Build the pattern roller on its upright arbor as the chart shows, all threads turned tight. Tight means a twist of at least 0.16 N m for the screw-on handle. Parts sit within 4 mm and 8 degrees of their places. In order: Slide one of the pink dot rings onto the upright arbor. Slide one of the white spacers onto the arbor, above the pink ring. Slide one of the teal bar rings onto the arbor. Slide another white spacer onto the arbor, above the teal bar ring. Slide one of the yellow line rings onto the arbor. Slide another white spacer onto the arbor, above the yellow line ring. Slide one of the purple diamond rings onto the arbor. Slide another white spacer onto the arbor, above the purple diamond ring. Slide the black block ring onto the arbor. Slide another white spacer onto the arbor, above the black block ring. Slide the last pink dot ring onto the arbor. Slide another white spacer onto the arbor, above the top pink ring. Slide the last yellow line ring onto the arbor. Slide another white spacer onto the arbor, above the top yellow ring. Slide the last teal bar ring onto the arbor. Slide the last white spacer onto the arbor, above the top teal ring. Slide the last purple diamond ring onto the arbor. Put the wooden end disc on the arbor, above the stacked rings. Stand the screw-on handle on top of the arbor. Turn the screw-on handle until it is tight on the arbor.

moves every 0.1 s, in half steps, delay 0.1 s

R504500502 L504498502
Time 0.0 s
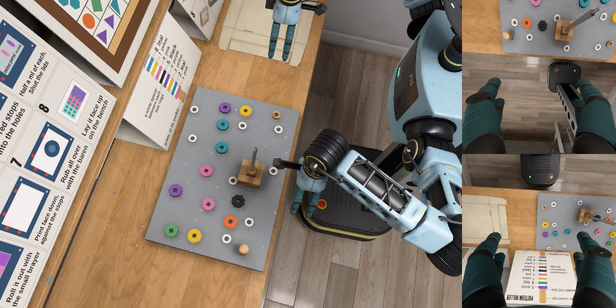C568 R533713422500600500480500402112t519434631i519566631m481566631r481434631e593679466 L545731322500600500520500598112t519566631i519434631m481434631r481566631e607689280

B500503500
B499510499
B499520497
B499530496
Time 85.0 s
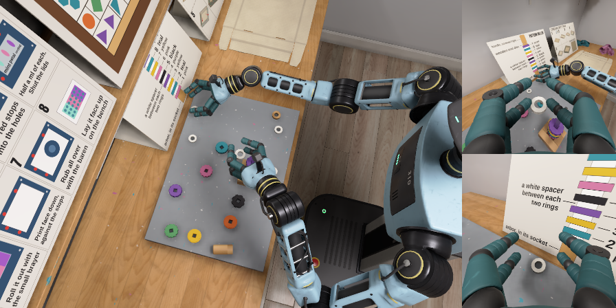C568 R468796417410537476474500597060t519462631i519538631m481538631r481462631e591770408 L510740352458538582589500545021t519519631i519482631m481481631r481519631e556769254

L556506529m500506499
hold
L513502506m500506498
L506500501m500506498r500493498
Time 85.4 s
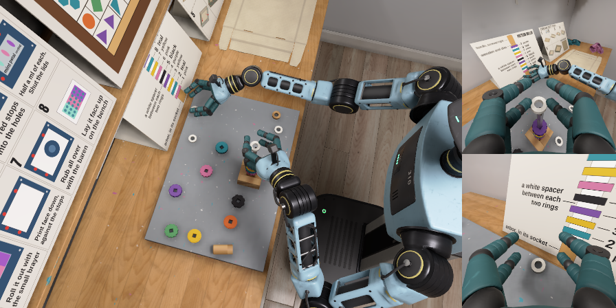C568 R468796417410537476474500597060t519462631i519538631m481538631r481462631e591770408 L516741356460538584590500543021t519519631i519482631m481481631r481520631e557770255

hold
hold
L503510501
L504520502m500506498
L504534502
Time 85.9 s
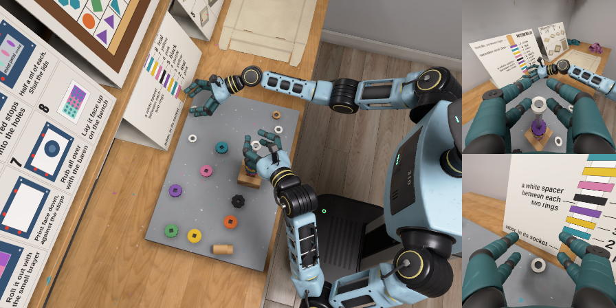C568 R468796417410537476474500597060t519462631i519538631m481538631r481462631e591770408 L516741356461538584591500542021t519519631i519482631m481481631r481520631e558771255

L503542501r500492497
L503548501
L502558499
L502576499m500507498
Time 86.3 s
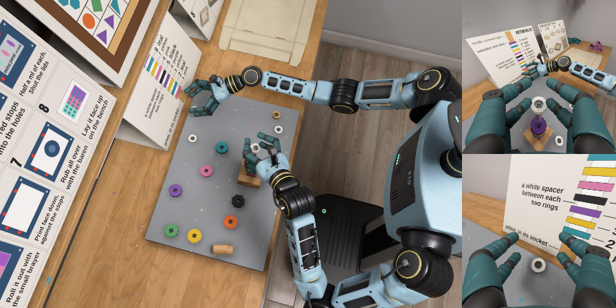C568 R468796417410537476474500597060t519462631i519538631m481538631r481462631e591770408 L516748357461538584591500542021t519519631i519482631m481481631r481519631e562773253

L502592499
L502600499r500492498e543520471
L503596498m500508498
L503578498
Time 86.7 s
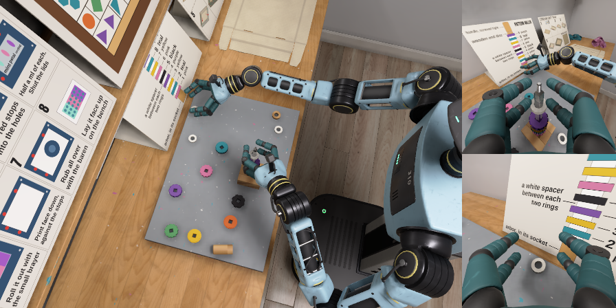C568 R468796417410537476474500597060t519462631i519538631m481538631r481462631e591770408 L516762357461538584591500542021t519519631i519482631m481480631r481519631e569777249

L503558498
L504534500
Lm500508498
hold
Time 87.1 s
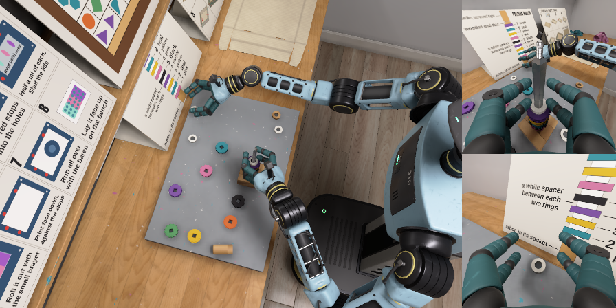C568 R468796417410537476474500597060t519462631i519538631m481538631r481462631e591770408 L517771356461538584591500542021t519519631i519482631m481481631r481519631e572778247

hold
Lm500509498
hold
L500500500t500506500i500494500m500503498r500497498
Lt500514500i500486500m500493499r500507499
Lm500490499r500510499
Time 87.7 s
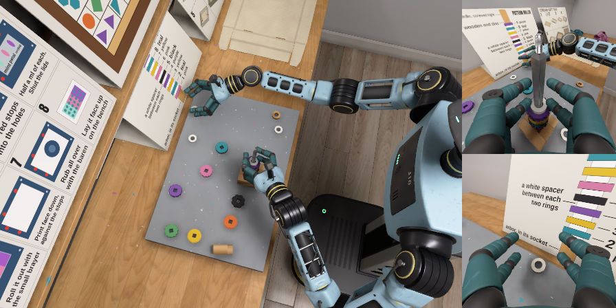C568 R468796417410537476474500597060t519462631i519538631m481538631r481462631e591770408 L517771356461538584591500542026t519522631i519479631m481481631r481520631e572778247

L501498502m500489499r500511499
L502496496500502500500m500490500r500510500
L513488475500506500500r500505501
L520486448500510500500m500497501
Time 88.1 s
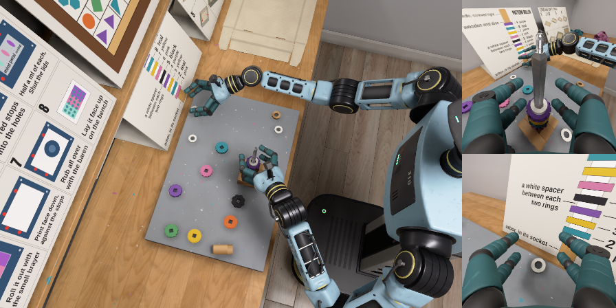C568 R468796417410537476474500597060t519462631i519538631m481538631r481462631e591770408 L517771356461538584591500542048t519532631i519468631m481469630r481531630e572778247

L515502421500522500500
L499528407500534500500
L473554414500544500500e492434418
L450574427500548500500e486464466
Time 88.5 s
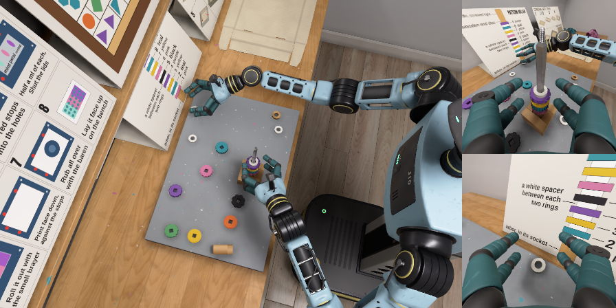C568 R468796417410537476474500597060t519462631i519538631m481538631r481462631e591770408 L519773345472539588595500530049t519533631i519468631m481467631r481532631e572769232

L437588443503548501500
L438596456503546501500
L451592469504538500500
L466580479503528501500
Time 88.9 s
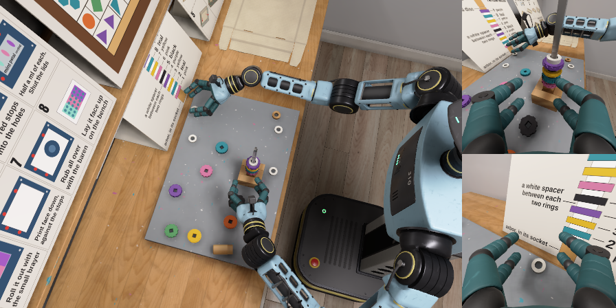C568 R468796417410537476474500597060t519462631i519538631m481538631r481462631e591770408 L510787336495539592600500506049t519533631i519468631m481467631r481532631e569770236

L481556488
hold
hold
hold
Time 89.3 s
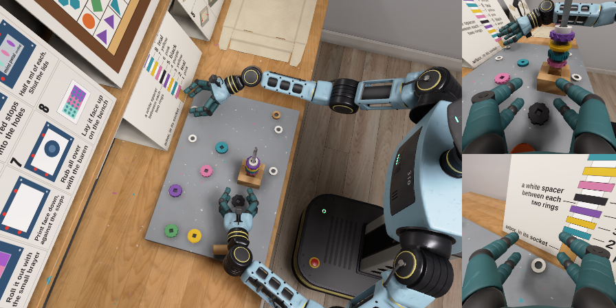C568 R468796417410537476474500597060t519462631i519538631m481538631r481462631e591770408 L506795334504537593600500496049t519533631i519468631m481467631r481532631e568772240

hold
L502500499500500500500
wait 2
L503510501
L503524501
